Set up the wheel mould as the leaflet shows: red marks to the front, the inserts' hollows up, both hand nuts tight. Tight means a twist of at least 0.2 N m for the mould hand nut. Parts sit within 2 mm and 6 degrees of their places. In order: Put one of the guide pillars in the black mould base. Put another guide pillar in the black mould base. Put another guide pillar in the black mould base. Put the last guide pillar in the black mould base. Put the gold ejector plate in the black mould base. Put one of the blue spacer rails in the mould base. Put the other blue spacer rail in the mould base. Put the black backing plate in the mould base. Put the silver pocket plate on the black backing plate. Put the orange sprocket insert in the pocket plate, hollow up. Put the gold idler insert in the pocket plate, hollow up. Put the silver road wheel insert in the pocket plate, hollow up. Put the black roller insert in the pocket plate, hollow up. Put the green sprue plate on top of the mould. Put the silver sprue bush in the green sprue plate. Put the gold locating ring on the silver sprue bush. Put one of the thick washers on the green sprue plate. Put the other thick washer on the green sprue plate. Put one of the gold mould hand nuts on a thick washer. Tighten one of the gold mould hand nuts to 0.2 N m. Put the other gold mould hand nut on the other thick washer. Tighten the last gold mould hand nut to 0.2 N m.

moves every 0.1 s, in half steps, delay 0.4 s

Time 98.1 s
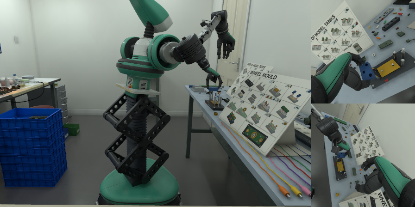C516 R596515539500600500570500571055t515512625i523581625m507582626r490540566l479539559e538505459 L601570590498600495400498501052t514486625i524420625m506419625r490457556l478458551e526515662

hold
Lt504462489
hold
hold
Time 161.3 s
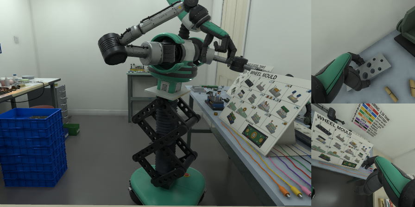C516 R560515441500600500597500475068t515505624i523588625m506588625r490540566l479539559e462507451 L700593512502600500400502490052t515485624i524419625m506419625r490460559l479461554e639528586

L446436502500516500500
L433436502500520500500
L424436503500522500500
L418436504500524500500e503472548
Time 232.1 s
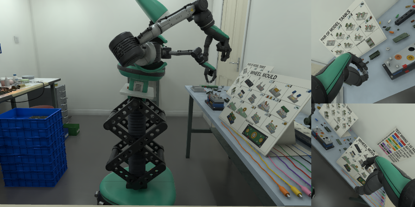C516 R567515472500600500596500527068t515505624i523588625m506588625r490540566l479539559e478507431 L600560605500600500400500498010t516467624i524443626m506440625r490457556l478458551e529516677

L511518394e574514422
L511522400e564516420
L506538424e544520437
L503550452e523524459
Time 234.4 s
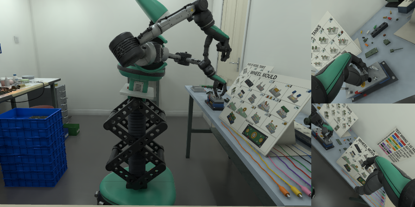C516 R567515472500600500596500527068t515505624i523588625m506588625r490540566l479539559e478507431 L604576564501600502400501499010t516467624i524443625m506441625r490457556l478458551e559525647

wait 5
Lt501496499i499502499m500502499
Lt500499500i500501500m500501500
Lt500501500i500499500m500499500
Lt500501500i500498500m500498500
Lt500502500i500496500m500497500
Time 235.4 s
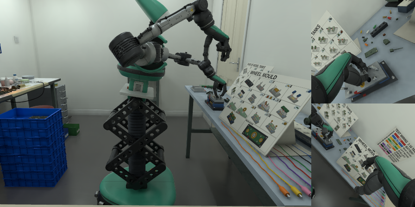C516 R567515472500600500596500527068t515505624i523588625m506588625r490540566l479539559e478507431 L604577564501600502400501499011t516467624i524443625m506441625r490457556l478458551e559525647

Lt500502500i500496501m500497500
Lt500502500i500495501m500497500
Lt500500499
Lt500499500i501495501
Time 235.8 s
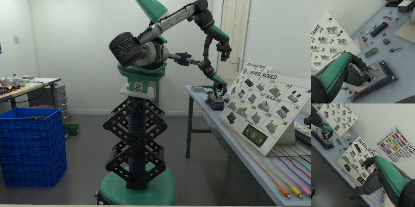C516 R567515472500600500596500527068t515505624i523588625m506588625r490540566l479539559e478507431 L604577564501600502400501499014t515470625i524442625m506439626r490457556l478458551e559525647

Li501496500
hold
Li501497500
hold
hold
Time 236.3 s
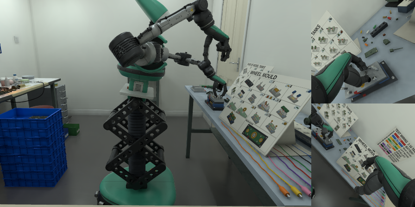C516 R567515472500600500596500527068t515505624i523588625m506588625r490540566l479539559e478507431 L604577564501600501400501499018t515470624i524439625m506436626r490457556l478458551e559525647

L500484500t500503500i500493501m500498500r500501502l500501501
L500468502i500492501r500502506l501503503
L500454508502502498500i499497500r500501504l500501503
L501452518502506500500i499501500r500503504l501501505
L507452544502510500500i499503500r500502503l500501504e477472543
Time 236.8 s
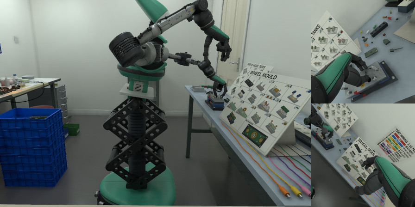C516 R567515472500600500596500527068t515505624i523588625m506588625r490540566l479539559e478507431 L604576564501600502400501499020t515470625i525435625m506435625r490457557l478458551e559525647

L508458566502516500500i500502500r500502503l500501504e460470561
L512460578502520500500r500500502l500500502
L512464582502522502500r500500502l500500502
L510470574502520500500r500499501
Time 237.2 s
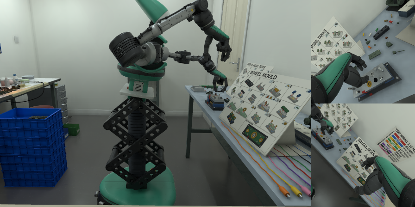C516 R567515472500600500596500527068t515505624i523588625m506588625r490540566l479539559e478507431 L605566569502600503400502503025t515473625i524433626m506434625r490460563l479461557e557520652

L508474562502516500500r500499501
L507480546502512500500
L507486532502508500500
L503492518
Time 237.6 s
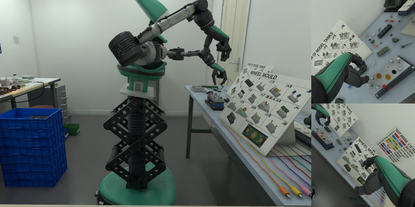C516 R567515472500600500596500527068t515505624i523588625m506588625r490540566l479539559e477507431 L607559586502600504402502519024t515473625i524434626m506434626r490461565l478461559e545516666

hold
hold
hold
hold
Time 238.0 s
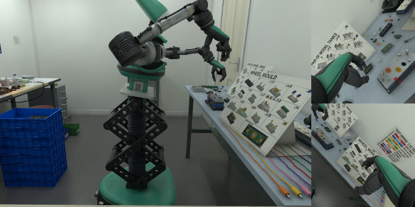C516 R567515472500600500596500527068t515505624i523588625m506588625r490540566l479539559e477507431 L609555594503600505403501525024t515473625i524434626m506434626r490460566l478461560e540514670

B500501499
B504508492
B511521480
B519534467
B524542460
B525543458
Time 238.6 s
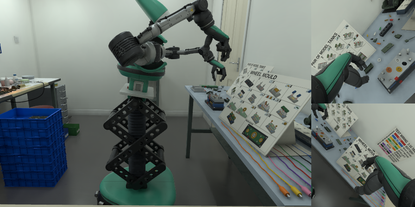C516 R567515472500600500596500527068t515505624i523588625m506588625r490540566l479539559e477507433 L609555593503600506403501526024t515473625i524434626m506434626r490460566l478461560e542514671

B522539462
B516529471
B508516484
B504510490
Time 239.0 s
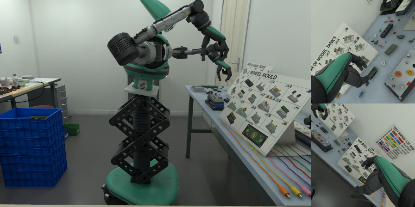C516 R567515481500600500599500516068t515505624i523588625m506588625r490540566l479539559e472507450 L623556597503600505407501536024t515473625i524434626m506434626r490460566l478461560e563515680

B506519483
B511533471
B515544462
B517548458
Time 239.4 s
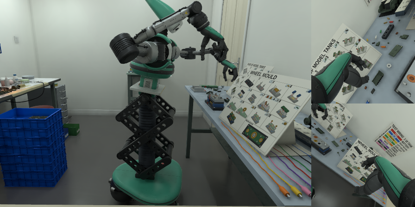C516 R566515484500600500600500510068t515505624i523588625m506588625r490540566l479539559e471507460 L629555596503600505409501542024t515473625i524434626m506434626r490460566l478461560e575514684

B516545460
B512535468
B507521480
B503510490
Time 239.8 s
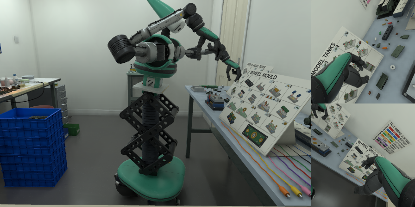C516 R565515494500600500600500499068t515505624i523588625m506588625r490540566l479539559e467507480 L639556599504600504414501551024t515473625i524434626m506434626r490460566l478461560e594514691

B502515487
B504529475
B506542464
B508548459
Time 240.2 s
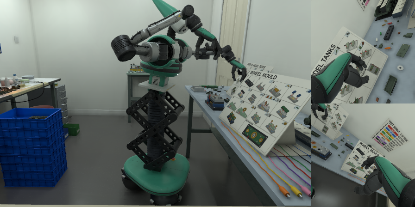C516 R564515499500600500600500493068t515505624i523588625m506588625r490540566l479539559e465507492 L645556599504600504418501557024t515473625i524434626m506434626r490460566l478461560e607514694

B508548459
B507541465
B504528475
B502512488
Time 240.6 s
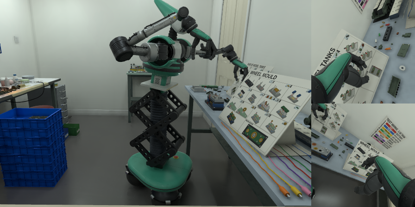C516 R561515509500600500599500483068t515505624i523588625m506588625r490540566l479539559e462507511 L651555601505600504423501564024t515473625i524434626m506434626r490460566l478461560e623514699

hold
hold
hold
hold
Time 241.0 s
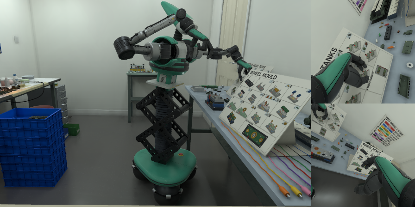C516 R560515517500600500597500475068t515505624i523588625m506588625r490540566l479539559e461507526 L657556602505600503429501570024t515473625i524434626m506434626r490460566l478461560e635515702

hold
hold
hold
L507484510500504500500
